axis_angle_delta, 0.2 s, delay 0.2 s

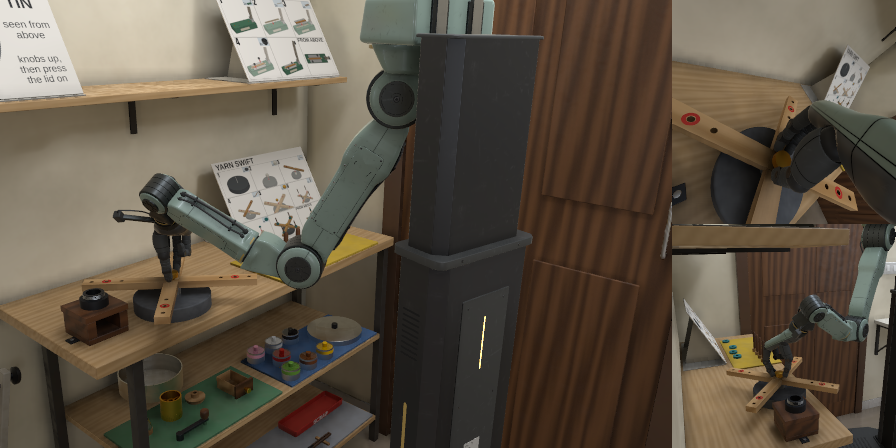R 550 299 917, 0 0 -100, 81 -58 0, 26, tips 16 29 149, 31 71 149, 8 77 150, -13 48 75. Base. Camera -822 855 1504, 75 -59 -30, -61 -79 2

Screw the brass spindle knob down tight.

position: -0.1 0.2 0.0; rotation: -0.01 0.00 1.00 31.4; gripper: 4.4; thumb: 0.2 -0.7 0.0; index: 0.0 1.3 0.0; middle: 0.0 0.8 0.0; ring: 0.0 0.0 0.4
base: 0.0 0.0 0.0
